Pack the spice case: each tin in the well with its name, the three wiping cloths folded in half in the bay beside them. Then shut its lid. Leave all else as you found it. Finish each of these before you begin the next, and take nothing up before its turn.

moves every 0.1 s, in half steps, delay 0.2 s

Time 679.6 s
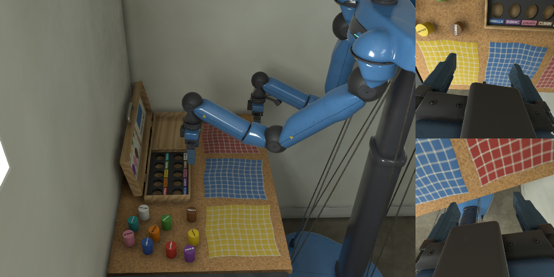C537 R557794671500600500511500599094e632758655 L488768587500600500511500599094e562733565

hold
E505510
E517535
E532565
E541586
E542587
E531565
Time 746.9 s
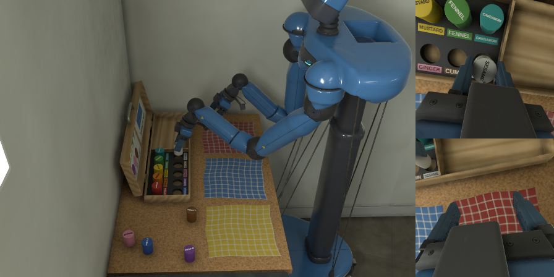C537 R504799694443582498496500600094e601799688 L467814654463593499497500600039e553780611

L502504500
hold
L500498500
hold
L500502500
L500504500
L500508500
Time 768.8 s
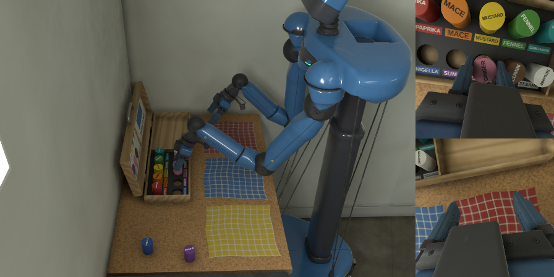C537 R504799694443582498496500600094e601798688 L468815625463593499497500600039e559788597

L502512500
L500512500
L500510500
L500508500
L500506500
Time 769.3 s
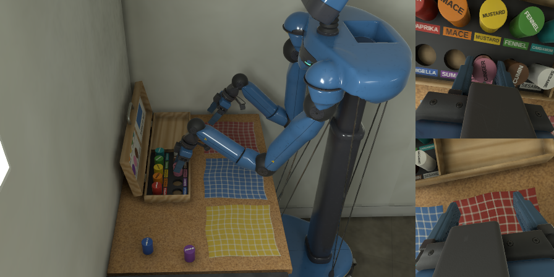C537 R504799694443582498496500600094e601798688 L468818625463593499497500600039e560789596

L500504500
hold
hold
L500498500500500500510
L500498500500500500508
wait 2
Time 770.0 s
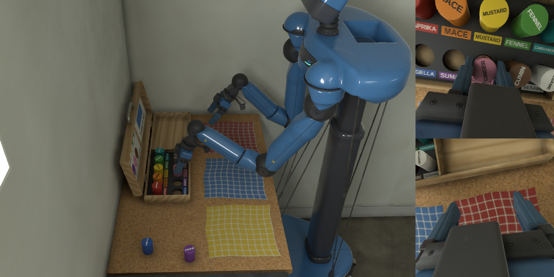C537 R504799694443582498496500600094e601798688 L468820625463593499497500600039e561789596

hold
hold
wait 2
L500490500
L502480500
L502470500
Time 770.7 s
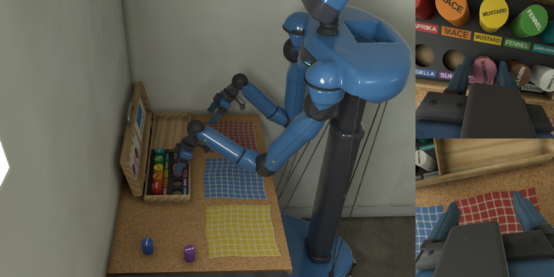C537 R504799694443582498496500600094e601799688 L468819625463593499497500600047e560789596

L500462496
L503466478
L507476456
L510488434
L513496418500498500503
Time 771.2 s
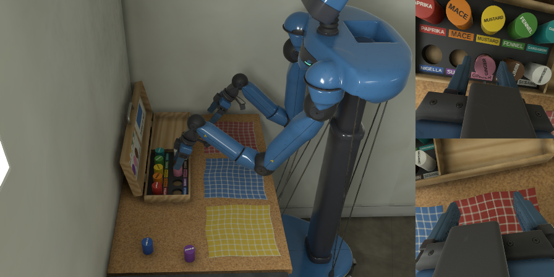C537 R504799694443582498496500600094e601799688 L469811620462593499497500600047e559789595

L513500412
L513500410500500500506
L513500408
L515500406500500500507
L515500406
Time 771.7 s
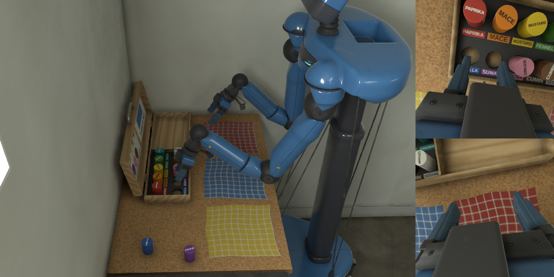C537 R504799694443582498496500600094e601798688 L472810598462593499497500600051e565792586

L513500406
L513500408
L515500408
L515498408
L513498408
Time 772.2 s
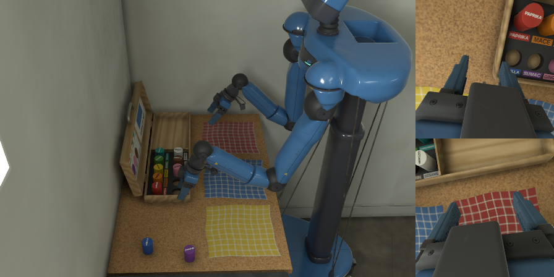C537 R504799694443582498496500600094e601798688 L476810572462593500497499600054e568793578

L513500406
L513500406
L513500408
L515500408
L515500408
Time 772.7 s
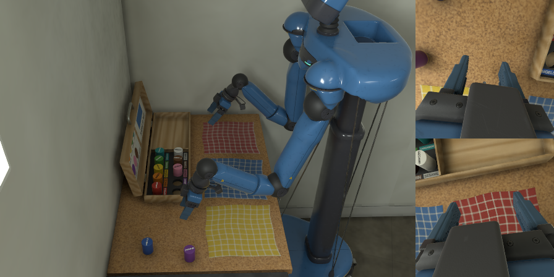C537 R504799694443582498496500600094e601798688 L479810546462593500497499600054e568793569

L513498408
L513498412
L513502418
L510518436
L507532456498500500500
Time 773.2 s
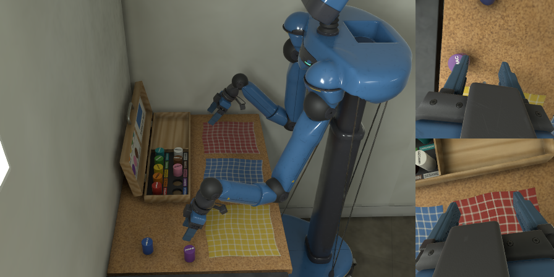C537 R504799694443582498496500600094e601798688 L484810520462593500497499600054e566790559

L505540480
L502540496
L500534500
L500524500
hold
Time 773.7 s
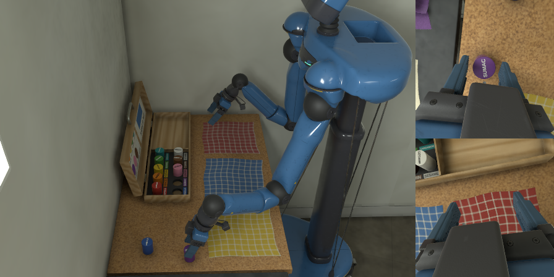C537 R504799694443582498496500600094e601799688 L485820514462593499497500600054e568791559

L500502500
hold
L500500502500500500496
hold
L500500500500500500496
hold
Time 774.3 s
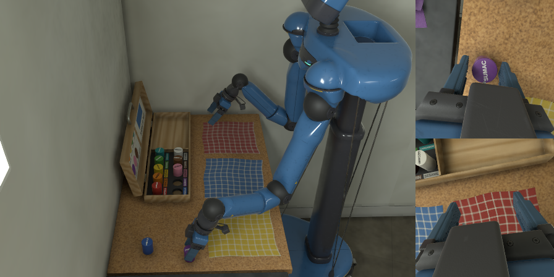C537 R504799694443582498496500600094e601798688 L485822514462593499497500600054e569791559

L500498500500500500496
hold
L500500500500500500496
L502500500500500500496
hold
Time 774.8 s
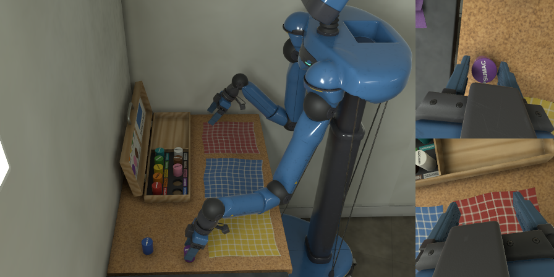C537 R504799694443582498496500600094e601798688 L484822514462593499497500600046e569791559

hold
hold
L500500500500500500496
hold
L500500500500500500496
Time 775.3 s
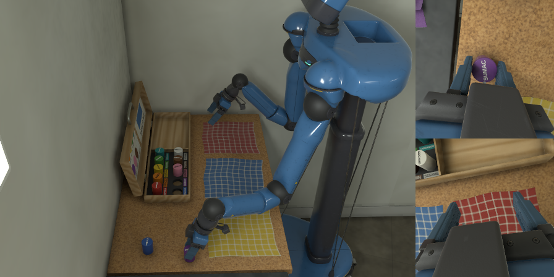C537 R504799694443582498496500600094e601798688 L485822514462593499497500600040e569791559

hold
L500500500500500500496
L500500500500500500505
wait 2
L500490500
L500480500
L498468500
L500460500
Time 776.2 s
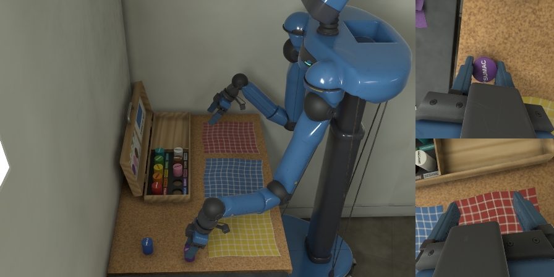C537 R504799694443582498496500600094e601799688 L485820514462593499497500600039e568791559

L500450500
L500442504
L497446522
L493456544
L488476568
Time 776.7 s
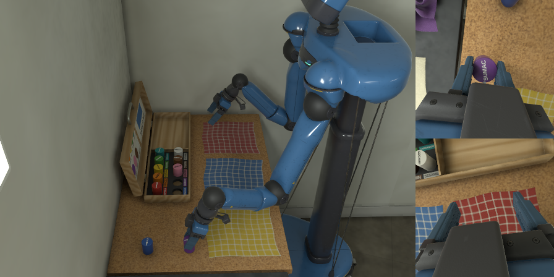C537 R504799694443582498496500600094e601798688 L484807516462593499497500600039e565789557

L485492584
L485500590
L485500590
L485498588
L487500588
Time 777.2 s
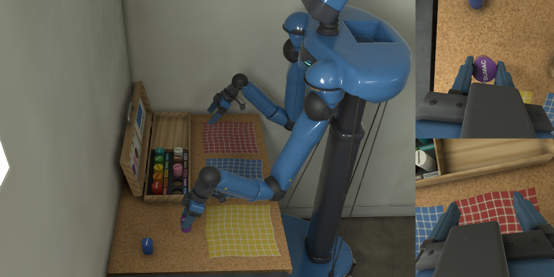C537 R504799694443582498496500600094e601799688 L480803538462593499497500600039e565791566

L487500588
L485500588
L485500588
L485500588
L485498588
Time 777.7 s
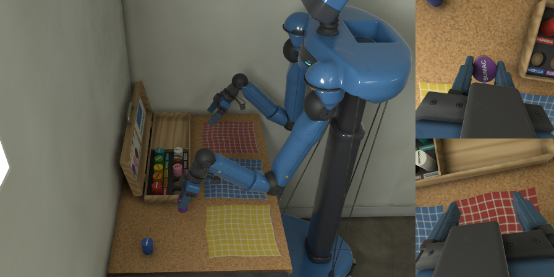C537 R504799694443582498496500600094e601798688 L476804565462593499497500600039e565792575

L485498590
L487500590
L487500588
L485498588
L485498588
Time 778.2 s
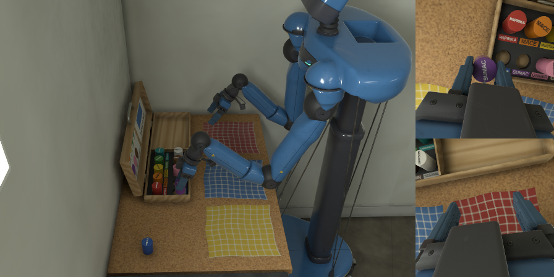C537 R504799694443582498496500600094e601799688 L472804587463593499497500600039e562791583

L485498584
L488502578
L492518558
L495534534
L497540516
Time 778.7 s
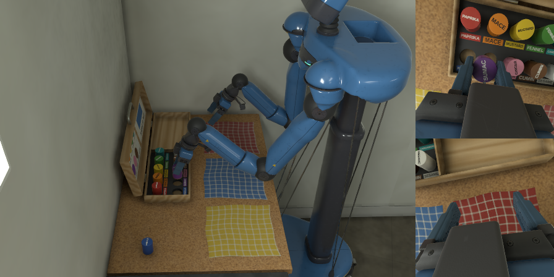C537 R504799694443582498496500600094e601798688 L469806609463593499497500600039e559789591

L500540504
L502532500
L502522498
L500510500
hold
